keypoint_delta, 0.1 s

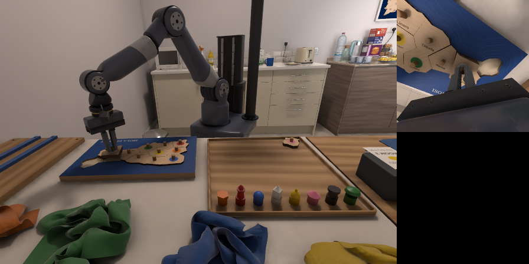R -315 308 600, 1 100 0, -70 1 -71, 10. Base. Camera 1170, -2 40 92, 100 4 0

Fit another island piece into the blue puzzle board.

R501501500490500492505499505
